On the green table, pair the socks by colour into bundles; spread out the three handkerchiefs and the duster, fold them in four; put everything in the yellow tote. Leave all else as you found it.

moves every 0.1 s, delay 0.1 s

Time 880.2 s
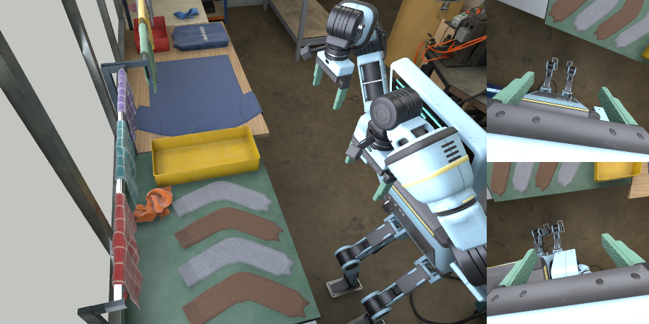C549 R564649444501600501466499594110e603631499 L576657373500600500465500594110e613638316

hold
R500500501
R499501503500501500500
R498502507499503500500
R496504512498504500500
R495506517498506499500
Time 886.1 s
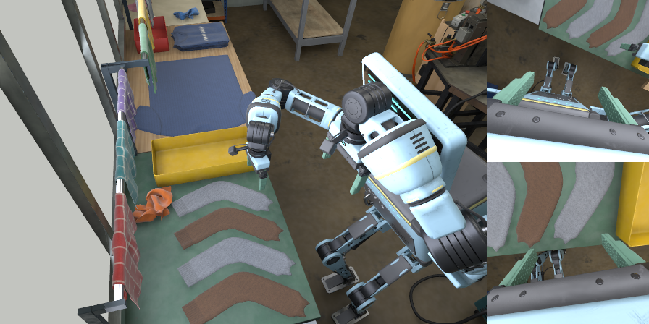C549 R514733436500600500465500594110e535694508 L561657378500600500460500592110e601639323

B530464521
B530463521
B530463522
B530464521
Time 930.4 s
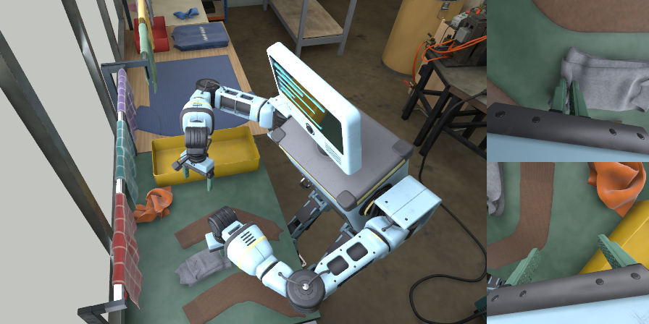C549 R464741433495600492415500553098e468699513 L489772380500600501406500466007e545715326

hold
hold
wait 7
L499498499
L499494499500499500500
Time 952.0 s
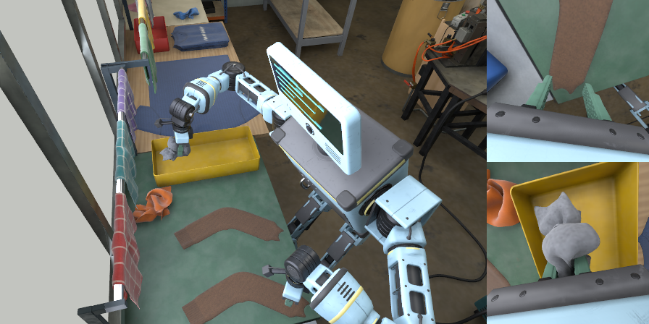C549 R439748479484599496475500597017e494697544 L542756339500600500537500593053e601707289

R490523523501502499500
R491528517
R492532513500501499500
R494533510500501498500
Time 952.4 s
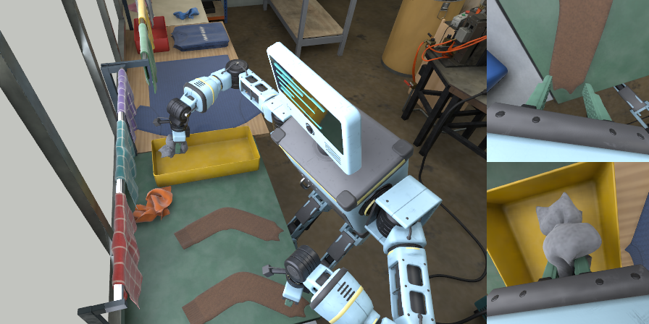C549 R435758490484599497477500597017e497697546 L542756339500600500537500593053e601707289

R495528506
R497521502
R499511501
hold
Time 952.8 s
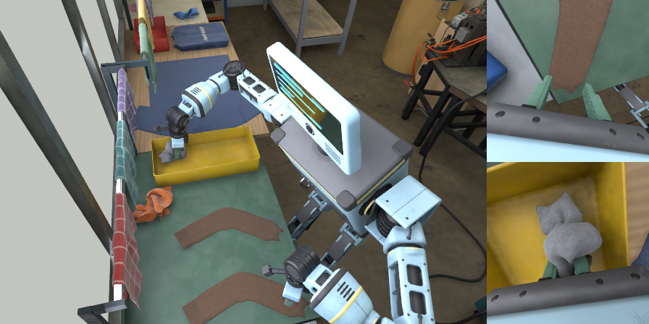C549 R432769493486599497477500597017e496698545 L542756339500600500537500593053e601707289

R500500500
hold
hold
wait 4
R499500500500500500513
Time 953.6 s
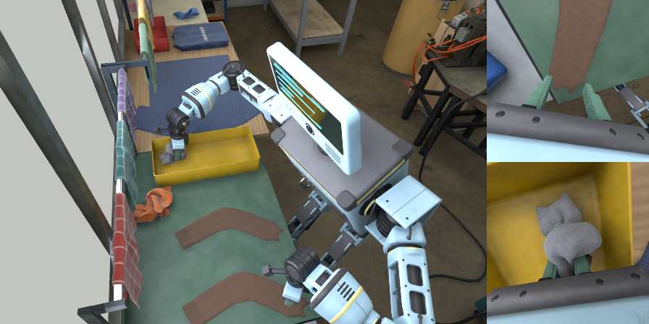C549 R432771493486599497477500597017e496698545 L542756339500600500537500593053e601707289

hold
hold
R500500500500500500497
hold
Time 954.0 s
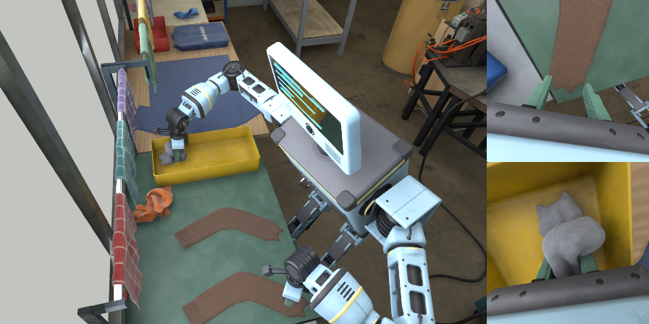C549 R432771493486599497477500597031e495698545 L542756339500600500537500593053e601707289

hold
R500500500500500500527
R500500499
hold
hold
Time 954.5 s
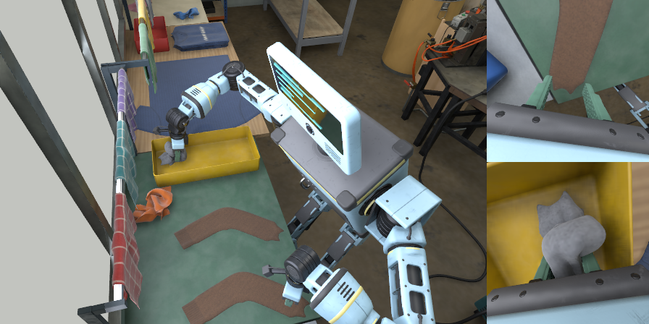C549 R432771493486599497477500597042e495698544 L542756339500600500537500593053e601707289

hold
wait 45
R500498500500500500506
R501494500
R502486499500500499507
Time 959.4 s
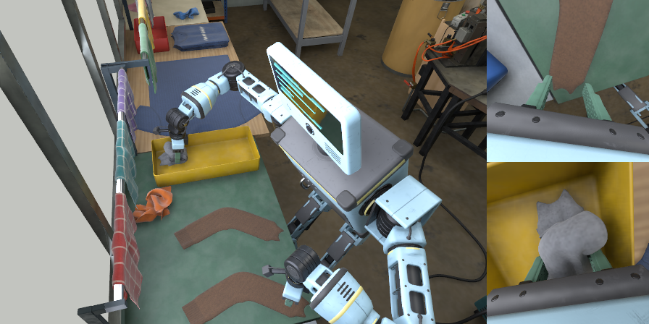C549 R432770492486599497477500597056e495698544 L542756339500600500537500593053e601707289

R503477499
R503469499
R503465499e504500503
R503468499e502501503
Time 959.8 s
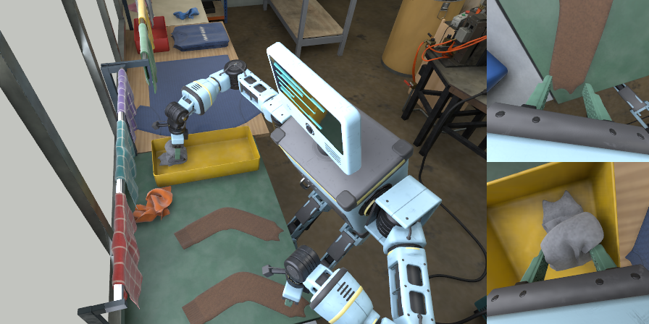C549 R433763492487599497477500597063e497697545 L542756339500600500537500593053e601707289

R502474499e500501502
R501483499
R501494500
R500499500
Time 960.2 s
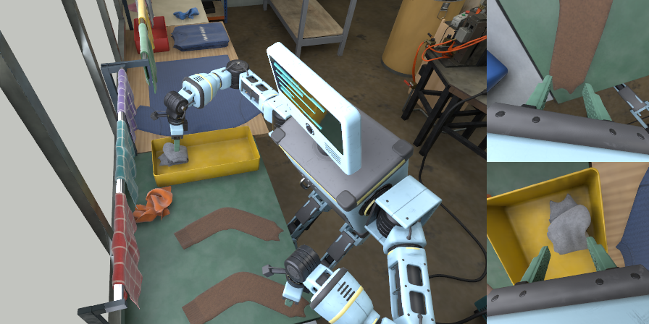C549 R434750492487599497477500597063e498697546 L542756339500600500537500593053e601707289

hold
hold
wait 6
R503498492 L499499504
R507495483500499500500 L497499508
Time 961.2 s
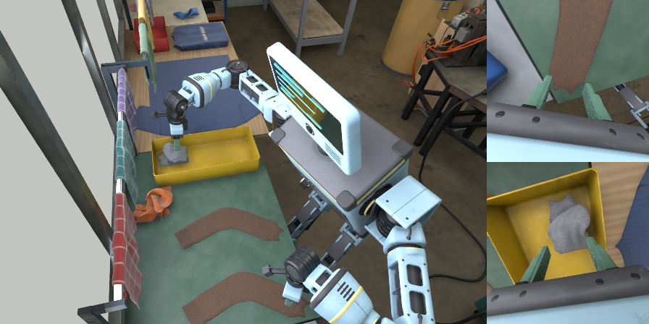C549 R434749492487599497477500597063e498697546 L542756339500600500537500593053e601707289

R510493474501497499500 L496498512
R512493467501497499500 L495498515
R513493460500497499500 L494498519
R515493456500496499497 L493498522500501500500
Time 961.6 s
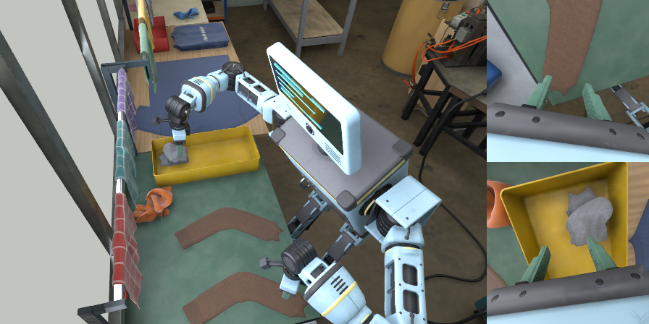C549 R439747479488599497474499596063e493698543 L540755345500600500537500593053e595707290

R515495455500495499500 L492499524
R515497455500496499496 L492500525
R514499454500496498500 L493500526
R512501453501495498500e471501467 L494500527
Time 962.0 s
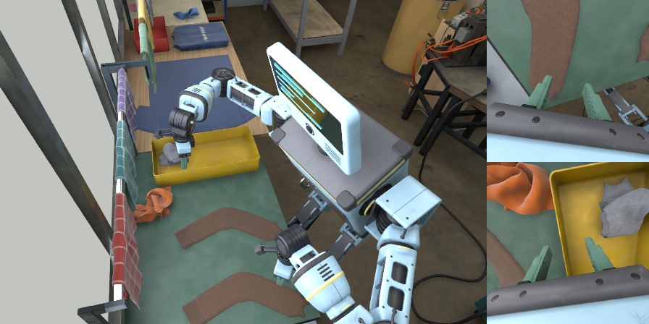C549 R445745462489599497468500595058e483699534 L537754354500600500537500593053e584708293

R510503451501495498500e471500462 L494501529501500501500
R508504449500495498496e472502458 L494501530
R506506448500495498500e474504456 L494501531e472500517
R504508449500495498500e477505453 L495502532501500501500
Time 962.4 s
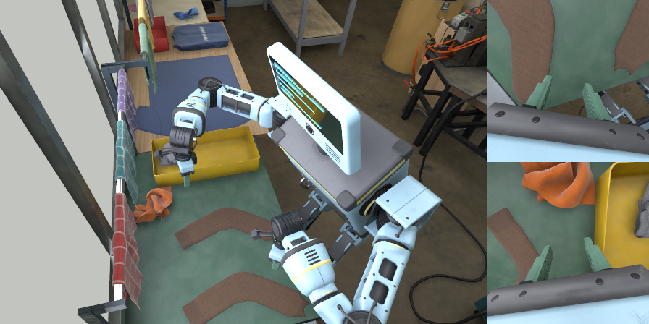C549 R450746438493600498460499592054e470700517 L534755368499600500537500593053e572709299

R503509450500495499500e481504454 L496502533
R502511452501495499496 L497504533
R501510455500495499500 L497503532500500501500
R501514459500495498500 L497505532
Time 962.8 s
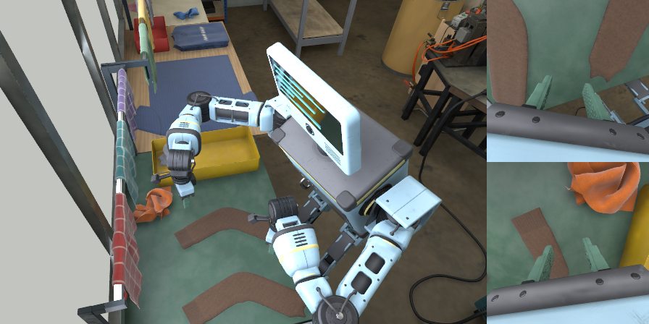C549 R452750417495600499454499589050e462702497 L531756382498600501537500593053e559710308

R501519464501496498500 L498509531501500502500
R501524468501496498497 L499515529501500502497
R501529473 L500522526501500502500
R500533479500498499500 L501526524501500502500
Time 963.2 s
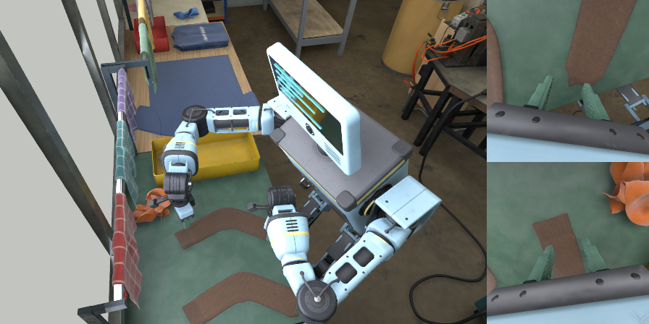C549 R453759402499600500448500586047e460706480 L531761395496600501537501593050e550713318

R499530485 L501523518
R499522489500499500500 L501517512501500501500
R500511494500499500500 L501509507
hold
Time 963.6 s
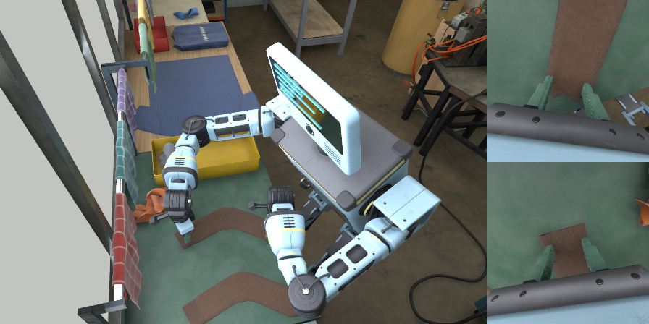C549 R453770396500600500447500585047e460712472 L531770402494600502537500593050e547719325

hold
hold
hold
R500502500 L499501500
R500503500 L499502500
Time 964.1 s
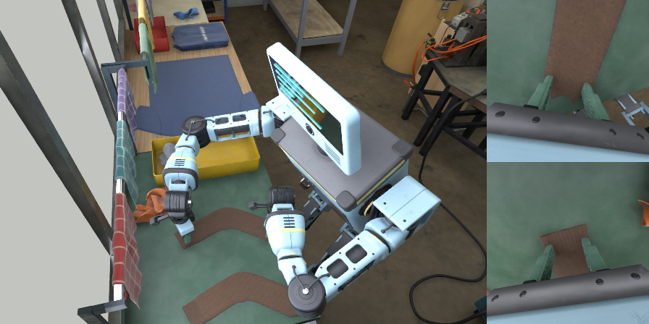C549 R453771396500600500447500585047e461712472 L531770403494600502537500593050e547720325

R500504500 L500503500
R500503500 L500503500
R500503500 L500503500
R500504500 L500503500
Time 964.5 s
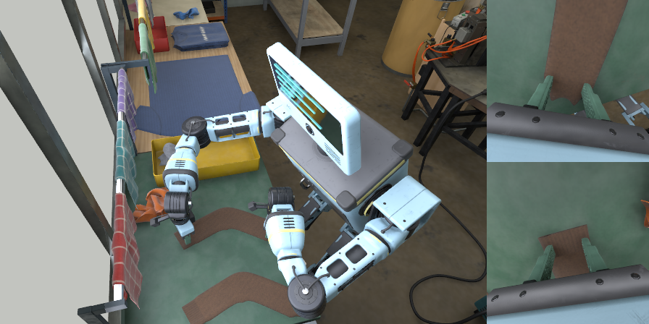C549 R453772396500600500447500585047e461713472 L531771403494600502537500593050e547720325

R500504500 L500503500
R500503500500500500497 L500502500
R500503500 L500502500
R500504501500500500490 L500503500500500500490
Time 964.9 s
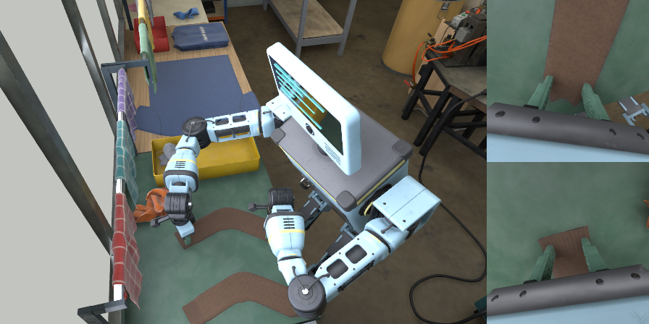C549 R453773396500600500447500585044e461713472 L531772403494600502537500593050e547721325

L499503500
L499503500
hold
R500503501501500500492 L500503500500500500490
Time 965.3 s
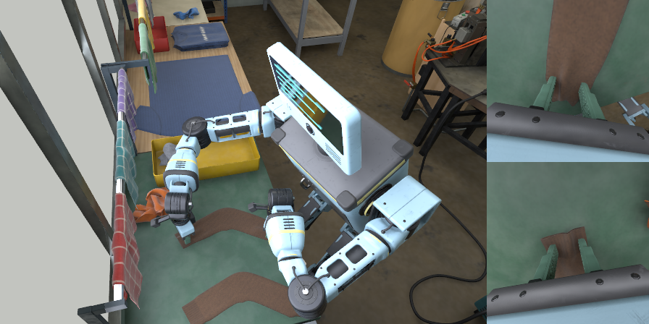C549 R453773396500600499446500584036e461714472 L531773403494600502537500593040e547721325

L499503500500500500490
R500504500
L500502500
R500503501500500499492 L500502500500500500490
